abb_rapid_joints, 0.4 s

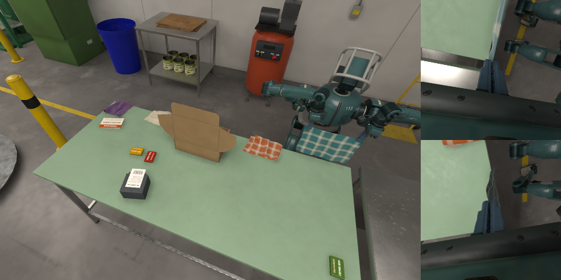R joints 124 43 -86 105 -55 104 -21, 366 -152 1056, 0 9 -100, -100 0 0, 2. L joints 129 37 -92 103 128 -96 -20, 368 103 1056, 0 -13 -99, -100 1 0, 2. Torso joints 247. Base. Camera 1364 -392 1857, -64 -22 -74, -36 93 2
T_ROB_R: MoveAbsJ [124.2,43.2,-86.0,105.4,-55.4,103.7,-21.2], vmax, fine, tool0;
T_ROB_R: g_MoveTo 2.5;
T_ROB_L: MoveAbsJ [129.0,36.5,-92.5,103.1,128.3,-95.5,-20.0], vmax, fine, tool0;
T_ROB_L: g_MoveTo 2.3;
Set_torso [246.5];
Set_base [0.0,0.0,0.0];

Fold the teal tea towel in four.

T_ROB_R: MoveAbsJ [119.5,41.7,-88.0,101.5,-60.9,101.6,-25.6], vmax, fine, tool0;
T_ROB_R: g_MoveTo 0.0;
T_ROB_L: MoveAbsJ [124.1,35.0,-94.2,99.2,123.2,-93.8,-24.0], vmax, fine, tool0;
T_ROB_L: g_MoveTo 0.0;
